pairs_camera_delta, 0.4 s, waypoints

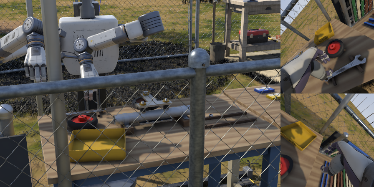R -368 -37 1506, 2 95 31, 16 31 -94, 48, tips 15 15 124, 24 78 125, 6 79 125, -10 40 66, -21 39 60. L -232 11 1752, 3 95 31, -29 -29 91, 30, tips 15 -24 124, 23 -69 125, 6 -69 125, -10 -40 66, -22 -39 60. Base. Camera 651, -2 -95 -31

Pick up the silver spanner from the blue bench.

R: position x=+0 y=+0 z=+0 rotation rx=+0.0 ry=+0.0 rz=-0.1 grip=+1 thumb thumb_x=+0 thumb_y=+0 thumb_z=+0 index index_x=+0 index_y=+0 index_z=+0 middle middle_x=+0 middle_y=+0 middle_z=+0 ring ring_x=+0 ring_y=+0 ring_z=+0 little little_x=+1 little_y=+0 little_z=+0 | L: position x=-40 y=+34 z=+17 rotation rx=-0.1 ry=+0.0 rz=+0.2 grip=-1 thumb thumb_x=+0 thumb_y=+0 thumb_z=+0 index index_x=+0 index_y=+1 index_z=+0 middle middle_x=+0 middle_y=+0 middle_z=+0 ring ring_x=+0 ring_y=+0 ring_z=+0 little little_x=+0 little_y=+0 little_z=+0 | base forward=+0 left=+0 turn_left=+0.0
